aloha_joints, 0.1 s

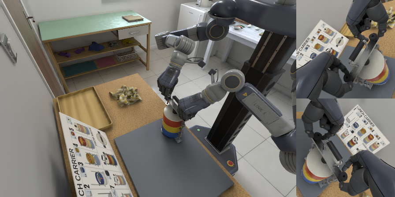R joints 50 67 -83 124 47 -82 44, 422 -105 209, 0 0 -100, 92 39 0, 16, tips 11 23 125, 20 64 125, 6 45 67, -10 41 61, -22 40 55. L joints 34 60 -76 116 43 -85 38, 433 33 206, 0 0 -100, -85 52 0, 11, tips 16 -26 124, 16 -59 126, 6 -45 63, -10 -43 56, -22 -42 51. Torso joints 578. Base. Camera 782 318 707, -37 -62 -69, -87 49 2
[0.595, 1.052, -1.330, 2.029, 0.755, -1.486, 0.660, 0.12, 0.016, -0.026, 0.124, 0.016, -0.059, 0.126, 0.006, -0.045, 0.063, -0.010, -0.043, 0.056, -0.022, -0.042, 0.051, 0.881, 1.169, -1.453, 2.163, 0.829, -1.427, 0.776, 0.17, 0.011, 0.023, 0.125, 0.020, 0.064, 0.125, 0.006, 0.045, 0.067, -0.010, 0.041, 0.061, -0.022, 0.040, 0.055, 0.578, 0.000, 0.000, 0.000]

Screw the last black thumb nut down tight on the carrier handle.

[0.595, 1.052, -1.330, 2.029, 0.755, -1.486, 0.659, 0.00, 0.016, -0.036, 0.122, 0.018, -0.050, 0.123, 0.006, -0.045, 0.063, -0.010, -0.043, 0.056, -0.021, -0.041, 0.051, 0.880, 1.169, -1.453, 2.163, 0.829, -1.427, 0.776, 0.08, -0.002, 0.030, 0.125, 0.031, 0.057, 0.125, 0.006, 0.045, 0.069, -0.010, 0.041, 0.062, -0.021, 0.040, 0.056, 0.578, 0.000, 0.000, 0.000]
